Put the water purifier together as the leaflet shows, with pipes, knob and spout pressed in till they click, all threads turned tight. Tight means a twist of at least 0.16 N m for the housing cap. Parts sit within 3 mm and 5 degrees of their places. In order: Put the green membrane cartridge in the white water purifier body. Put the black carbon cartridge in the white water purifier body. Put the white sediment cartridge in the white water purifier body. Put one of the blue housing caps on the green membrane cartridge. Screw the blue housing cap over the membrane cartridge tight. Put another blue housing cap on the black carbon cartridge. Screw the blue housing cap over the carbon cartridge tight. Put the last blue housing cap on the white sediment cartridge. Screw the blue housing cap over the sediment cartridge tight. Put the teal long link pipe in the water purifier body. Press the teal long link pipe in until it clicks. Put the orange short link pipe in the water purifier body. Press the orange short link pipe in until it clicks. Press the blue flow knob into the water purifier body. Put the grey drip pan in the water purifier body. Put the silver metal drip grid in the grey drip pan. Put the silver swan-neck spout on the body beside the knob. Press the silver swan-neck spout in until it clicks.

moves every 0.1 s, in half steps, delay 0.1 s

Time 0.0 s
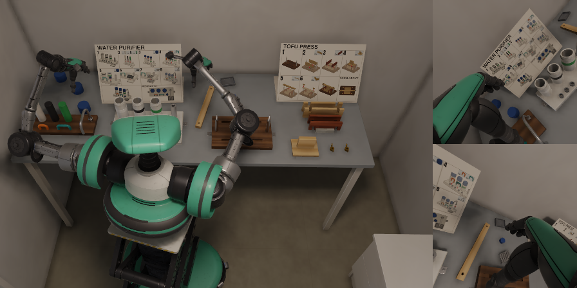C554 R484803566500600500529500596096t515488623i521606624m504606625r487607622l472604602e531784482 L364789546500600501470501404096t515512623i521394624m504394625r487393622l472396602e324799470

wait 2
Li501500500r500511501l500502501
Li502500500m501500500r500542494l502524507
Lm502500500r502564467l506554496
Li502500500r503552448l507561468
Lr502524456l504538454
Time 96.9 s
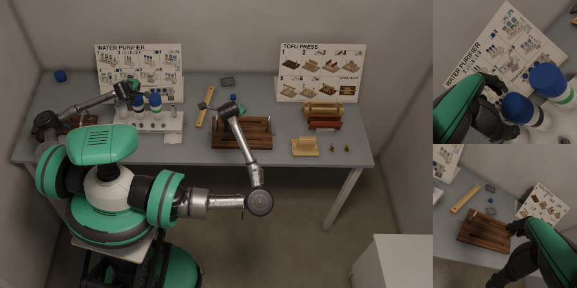C554 R518803499500600500526500596096t515488623i521606624m504606625r487607622l472604602e540793406 L410835567491598515489514402068t515495624i523413625m507411625r490460566l478461559e333813504

L505512506476476484500i500499500
hold
hold
L498498499
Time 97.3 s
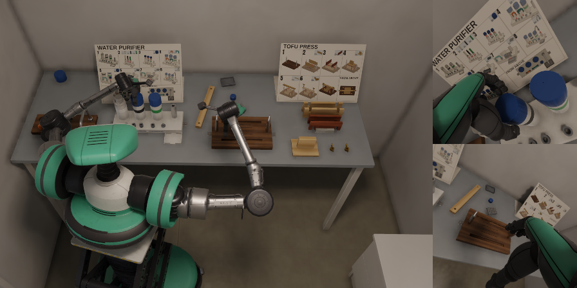C554 R517803499500600500526500596096t515488623i521606624m504606625r487607622l472604602e540793406 L411837567500600500504500400068t515495624i523412625m507411625r490460566l478461559e339814506

hold
hold
Lt500495500i500506500m500505500
hold
Lt500495500i500506500m500505500
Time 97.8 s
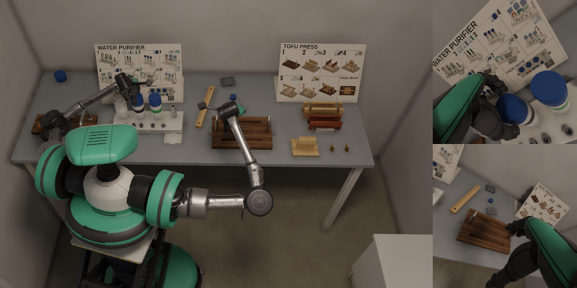C554 R517803499500600500526500596096t515488623i521606624m504606625r487607622l472604602e540793405 L411837567500600500504500400066t515494624i523413625m507412625r490460566l478461559e339814506

Lt500496500i500505500m500505500
Lt500496500i500505500m500505500
Lt500501500i500505500m500505500
Lt500501500i500500501m500505500
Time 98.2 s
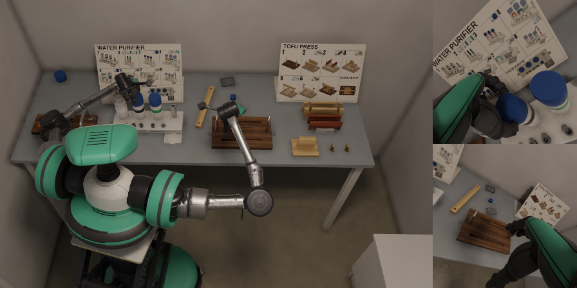C554 R517803499500600500526500596096t515488623i521606624m504606625r487607622l472604602e540793405 L411837567500600500504500400055t515489624i524420625m507419625r490460566l478461559e339814506

Lt500497500i500501500m500501500
Lt501489499i500504499m500503499r500500498l501500499
Lt501482498i499508499m500506498r500500497l501500497
L500500500500510500500t501481498i499508499m500508498
L500500500500534500500t501481498i499510499m500509498r500500497
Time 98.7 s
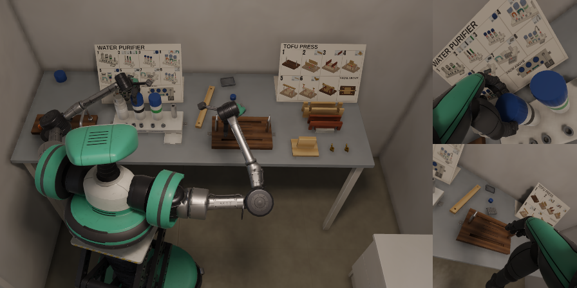C554 R517803499500600500526500596096t515488623i521606624m504606625r487607622l472604602e540793405 L411837567500600500504500400052t515487624i524421625m507421625r490460564l479461557e339814506

L500498500501556498500r500500497l501500498
L500498500501568498500l501499498
L500500500501570498500t498482497r500500497l500499498
L502500501500570500500l500500498
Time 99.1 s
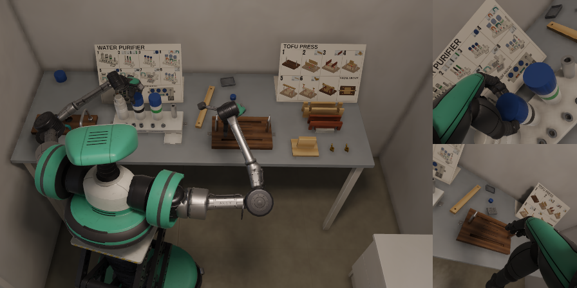C554 R517803499500600500526500596096t515488623i521606624m504606625r487607622l472604602e540793406 L411837567500600500467500406051t518487625i523421625m506422625r490460561l479460555e333815504

L502498499500568500500t495482497r500499497l500500498e483494495
L502498499501570498500
L498498499501560498500t491482497l500499498
L498500501500484500500t488482497r499499498
